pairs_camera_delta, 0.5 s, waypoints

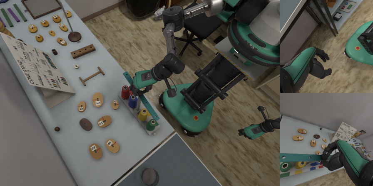R 4 -4 707, -7 41 91, -99 6 -10, 17, tips 12 30 124, 24 64 125, 6 62 124, -10 43 56, -22 42 51. L 688 245 1024, 23 26 94, 89 -45 -9, 30, tips 15 -24 124, 24 -69 125, 7 -69 126, -10 -40 66, -22 -39 59. Base. Camera 1698, 7 -41 -91

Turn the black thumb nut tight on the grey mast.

R: position x=+1 y=+1 z=-1 rotation rx=-1.2 ry=+8.0 rz=+18.0 grip=-17 thumb thumb_x=+10 thumb_y=+16 thumb_z=-5 index index_x=-3 index_y=-11 index_z=-4 middle middle_x=+0 middle_y=-4 middle_z=-1 ring ring_x=+0 ring_y=+0 ring_z=+0 little little_x=+0 little_y=+0 little_z=+0 | L: position x=+0 y=+0 z=+0 grip=+1 thumb thumb_x=+0 thumb_y=+0 thumb_z=+0 index index_x=+0 index_y=+0 index_z=+0 middle middle_x=+0 middle_y=+0 middle_z=+0 ring ring_x=+0 ring_y=+0 ring_z=+0 little little_x=+0 little_y=+0 little_z=+0 | base forward=+0 left=+0 turn_left=+0.0
